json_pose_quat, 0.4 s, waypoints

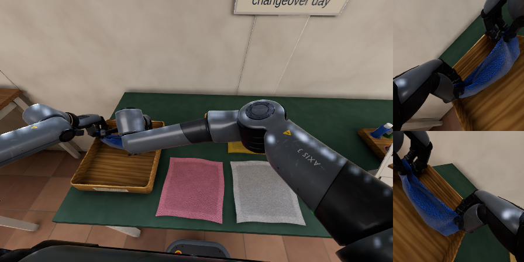R 522 261 106, 0 1 -100, 97 23 0, 0, tips 18 44 120, 25 60 124, 6 60 125, -13 55 121. L 513 438 105, -1 0 -100, -98 19 1, 3, tips 18 -40 122, 25 -59 125, 6 -59 125, -13 -52 121. Base. Head 4 50. Camera 127 6 628, 64 5 -77, 7 -100 0
{"right": {"position": [0.522, 0.261, 0.106], "rotation": [0.002, -0.621, -0.783, -0.003], "gripper": 0.000, "thumb": [0.018, 0.044, 0.120], "index": [0.025, 0.060, 0.124], "middle": [0.006, 0.060, 0.125], "ring": [-0.013, 0.055, 0.121]}, "left": {"position": [0.513, 0.438, 0.105], "rotation": [0.005, 0.638, -0.770, -0.002], "gripper": 0.003, "thumb": [0.018, -0.040, 0.122], "index": [0.025, -0.059, 0.125], "middle": [0.006, -0.059, 0.125], "ring": [-0.013, -0.052, 0.121]}, "base": [0.000, 0.000, 0.000], "head": [0.072, 0.873]}

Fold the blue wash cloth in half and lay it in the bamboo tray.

{"right": {"position": [0.532, 0.262, 0.121], "thumb": [0.021, 0.065, 0.109], "index": [0.024, 0.042, 0.117], "middle": [0.006, 0.051, 0.120], "ring": [-0.014, 0.055, 0.121]}, "left": {"position": [0.523, 0.439, 0.119], "gripper": 0.000, "thumb": [0.021, -0.067, 0.109], "index": [0.023, -0.039, 0.116], "middle": [0.006, -0.047, 0.120], "ring": [-0.013, -0.051, 0.121]}, "head": [0.073, 0.873]}
